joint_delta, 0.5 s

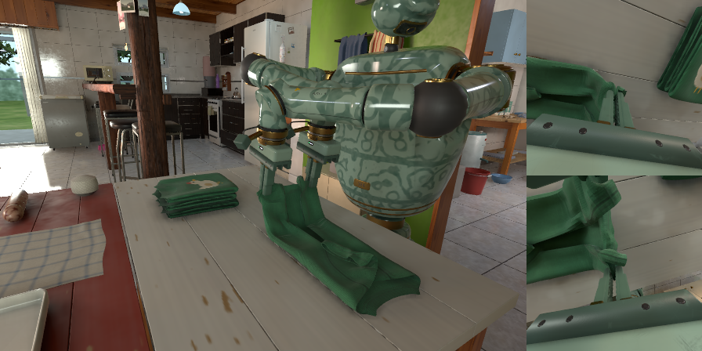R joints 111 5 -105 106 129 -100 135, 379 5 105, -1 -16 -99, -8 -98 16, 7. L joints 95 14 -87 85 118 -98 -84, 515 -9 105, -2 -17 -99, -7 -98 17, 5. Torso joints 263. Base. Camera 898 532 338, -55 -79 -29, -82 57 2

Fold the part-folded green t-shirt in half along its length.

R501496498496505498500499 L500502501503499501500495 B506575500
